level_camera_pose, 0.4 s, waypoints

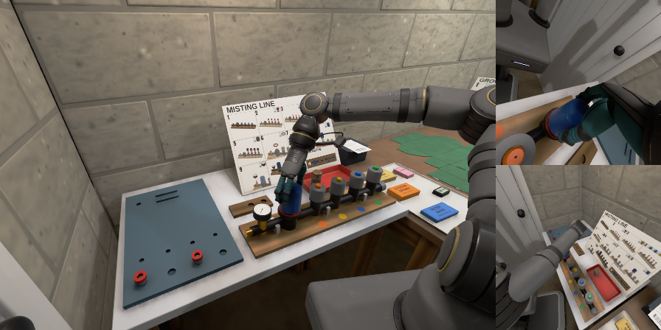R 99 345 453, -1 100 0, -65 -1 -76, 59, tips 13 3 105, 20 75 106, 5 75 105. Camera 1283, -1 50 87, 100 3 0
R525586363499600500435499424059t500500500i500500500m500500500

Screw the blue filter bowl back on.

R525586363500600500498500400040t500511500i500489500m500488500
